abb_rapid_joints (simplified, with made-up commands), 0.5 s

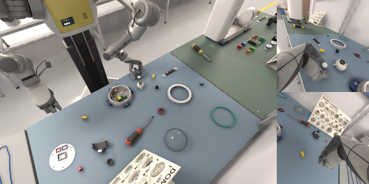R joints 100 81 -117 127 -134 47 -92, 517 -298 143, 0 1 -100, 100 0 0, 0, tips 17 40 133, 20 52 135, 7 47 73, -11 45 65. L joints 86 21 -131 123 -148 103 50, 483 181 16, 70 -25 -66, -33 -94 0, 20, tips 14 -25 134, 17 -77 135, 7 -47 80, -11 -43 72. Torso joints 783. Base. Camera 1014 -154 705, -50 31 -81, 57 82 -4
T_ROB_R: MoveAbsJ [99.9,80.7,-116.7,126.8,-133.7,46.8,-91.5], v10, fine, tool0;
T_ROB_R: g_MoveTo 0.0;
T_ROB_R: Set_thumb [16.8,39.6,133.3];
T_ROB_R: Set_index [19.5,52.5,134.8];
T_ROB_R: Set_middle [7.1,47.5,73.1];
T_ROB_R: Set_ring [-10.8,44.5,65.4];
T_ROB_L: MoveAbsJ [86.0,21.1,-130.8,122.6,-148.2,102.6,49.5], v10, fine, tool0;
T_ROB_L: g_MoveTo 20.5;
T_ROB_L: Set_thumb [14.4,-25.1,134.1];
T_ROB_L: Set_index [16.5,-76.6,135.3];
T_ROB_L: Set_middle [7.1,-47.0,79.8];
T_ROB_L: Set_ring [-10.6,-43.3,71.5];
Set_torso [783.4];
Set_base [0.0,0.0,0.0];

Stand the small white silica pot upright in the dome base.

T_ROB_R: MoveAbsJ [100.0,80.6,-116.7,126.7,-133.6,46.8,-91.6], v10, fine, tool0;
T_ROB_R: Set_thumb [17.8,43.3,131.9];
T_ROB_R: Set_index [19.2,54.9,134.7];
T_ROB_R: Set_middle [7.1,47.4,73.1];
T_ROB_R: Set_ring [-10.8,44.5,65.5];
T_ROB_L: MoveAbsJ [86.0,21.2,-130.9,122.3,-148.3,102.3,49.4], v10, fine, tool0;
T_ROB_L: g_MoveTo 11.3;
T_ROB_L: Set_thumb [15.5,-30.7,134.2];
T_ROB_L: Set_index [16.7,-69.3,135.3];
T_ROB_L: Set_middle [7.1,-47.0,79.9];
T_ROB_L: Set_ring [-10.6,-43.2,71.0];
Set_base [0.0,0.1,0.0];
